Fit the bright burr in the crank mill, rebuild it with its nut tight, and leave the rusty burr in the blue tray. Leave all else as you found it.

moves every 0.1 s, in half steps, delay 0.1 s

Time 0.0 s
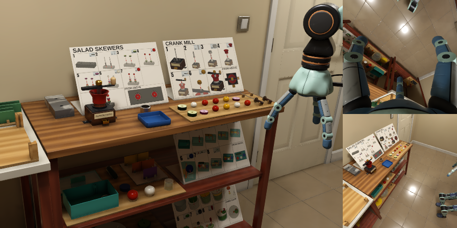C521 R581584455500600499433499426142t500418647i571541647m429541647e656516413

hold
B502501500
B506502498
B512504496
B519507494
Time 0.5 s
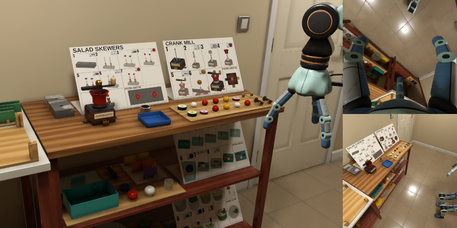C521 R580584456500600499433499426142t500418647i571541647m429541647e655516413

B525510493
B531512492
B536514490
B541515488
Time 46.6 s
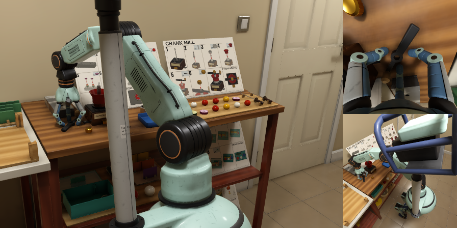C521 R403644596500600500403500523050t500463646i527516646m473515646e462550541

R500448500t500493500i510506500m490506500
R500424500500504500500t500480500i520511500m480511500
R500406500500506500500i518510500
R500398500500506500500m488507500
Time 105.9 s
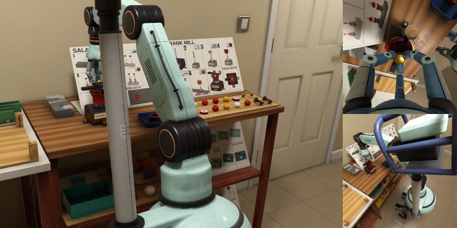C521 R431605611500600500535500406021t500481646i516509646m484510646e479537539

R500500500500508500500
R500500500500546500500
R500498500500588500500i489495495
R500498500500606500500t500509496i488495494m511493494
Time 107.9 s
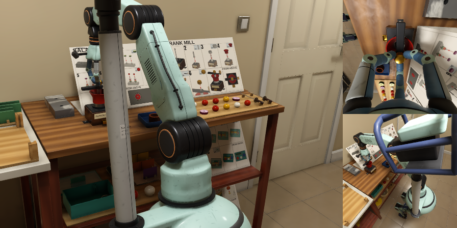C521 R431606611500600500518500598020t500482646i516509646m484509646e479537539

R502498500500608500500
R502498500500610500500
R502498500500610500500
R502500500502608500500
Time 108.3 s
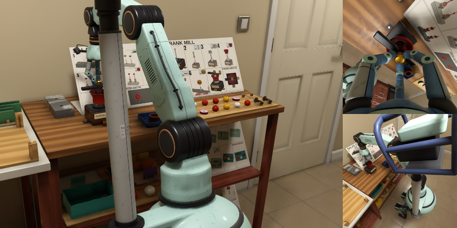C521 R431606611500600499585500553020t500482646i516509646m484509646e479537539

R502500500502608500500
R500498500500610502500
R500500500500610502500
R500500500500610500500
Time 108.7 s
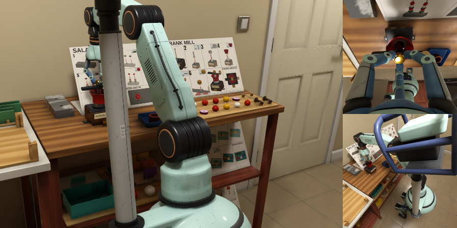C521 R431606611499600500596501473020t500481646i515509646m484509646e480537539

R500498500500602500500t500509496i488495494m512493494
R500500500500564500500t500503499i496498498m504498498
R500500500500514500500t500499500i501500500m499500500
R500500500500458500500t500497500i503501500m497501500
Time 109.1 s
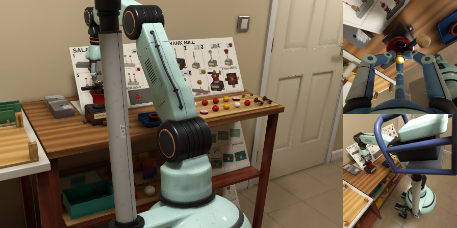C521 R431606611500600500573500432022t500480646i516509646m483510647e479537539

R500500500500412500500t500496500i503502500m497502500
R500500500500394498500
R500500500500390498500t500499500i502502500
R500500500500390500500i502501500
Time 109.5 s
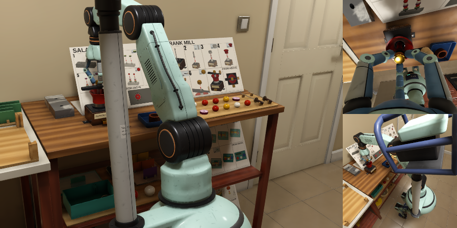C521 R431606611500600500600500499029t500477646i519511646m480511647e479537539

R500500500500390500500t500499500
R500500500500390500500
R500500500498392500500
R500500500498392500500
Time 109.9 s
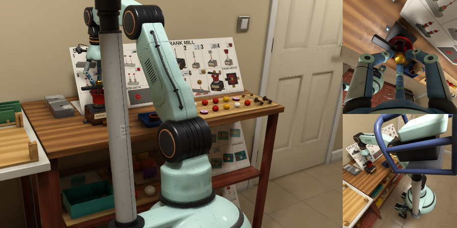C521 R431605611500600500567500574031t500476646i520512646m480512647e479537539

R500500500500392500500
R500500500500390500500
R500500500500390498500
R500500500500390498500
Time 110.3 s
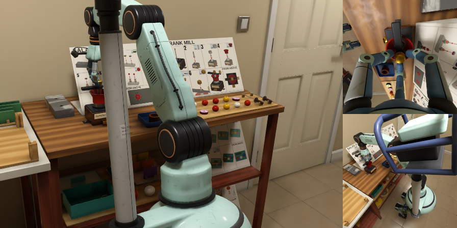C521 R431606611500600500501500600031t500476646i520512646m480512647e480537539

R500500500500392500500
R500500500500390500500
R500500500500392498500
R500500500500392498500
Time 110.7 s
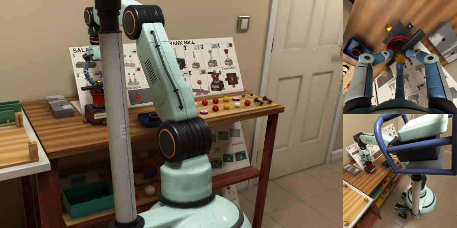C521 R431605611500600500420500561031t500476646i520512646m480512647e479537539

R500500500498390500500
R500500500498390500500
R500500500500392500500
R500500500500390500500
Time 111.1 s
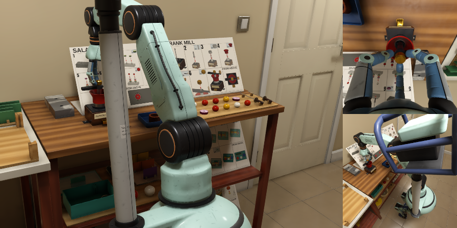C521 R431606611500600499400500491031t500476646i520512646m480512647e479537539

R500500500500392498500
R500500500502392498500
R500500500500390500500
R500500500500390500500
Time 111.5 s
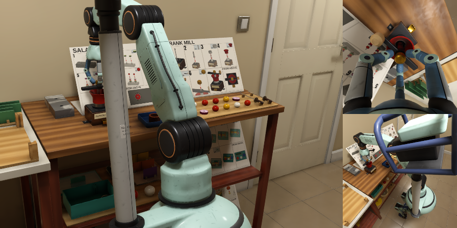C521 R431605611500600500447500415031t500476646i520512646m480512647e479537539

R500500500500390500500
R500500500500388500500
R500500500500398500500t500505500i496498500m505497500
R500500500500440500500
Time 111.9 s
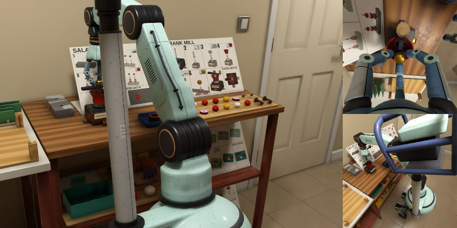C521 R431606611500600500526500403029t500477646i520511646m481511647e479537539

R500500500500478500500t500505500i496498500m505497500
Rt500505500i496497500m501500499
Rt500501500i499499500m503499499
Rt500505497i493496496m509495495
Rt500509495i488493493m515492493
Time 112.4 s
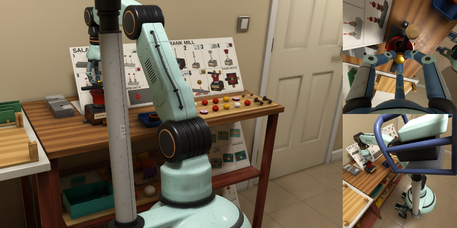C521 R431606611500600500535500406021t500482646i516509646m484509646e479537539

Rm514492493
Rm513493494
R500498500500508500500i489494495
R500498500500546500500
R502498500500588500500
R502498500500606500500i488494494m513492494
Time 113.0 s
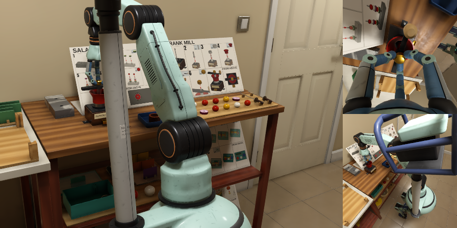C521 R431606611500600500511500401021t500482646i516509646m484509647e479537539

R500498500500608500500t500510496i486493493m514491493
R500500500500610500500t500511495i485492492m516490491
R502500500500608500500t500512494i484492491m517490490
R502498500500610500500
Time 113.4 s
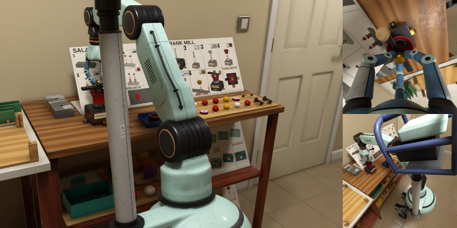C521 R431606611500600500434500424020t500482646i516509646m484509647e479537539

R500498500500610500500
R500498500500610500500
R502498500502610500500
R502498500502610500500
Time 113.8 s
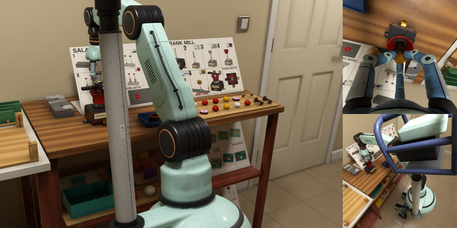C521 R431606611500600500400500498020t500482646i516509646m485509647e479537539

R500498500500610502500
R500498500500610502500t500511495i483492491m516489491
R500498500500608500500
R500498500500610500500
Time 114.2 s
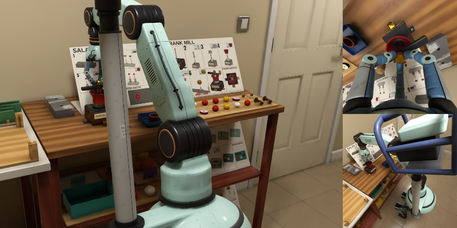C521 R431606611500600500431500573020t500482646i516509646m485509647e479537539

R502498500500610502500
R502498500500608502500
R500498500500610500500
R500498500500610500500
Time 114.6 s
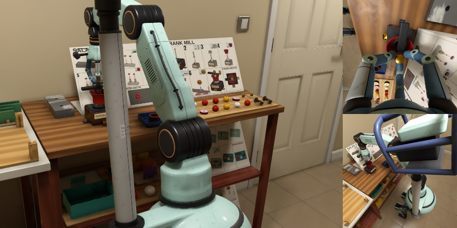C521 R431606611500600500507500600020t500482646i516509646m485509647e479537539

R500498500502610500500
R502498500502608500500
R502500500500608502500
R500500500500610502500
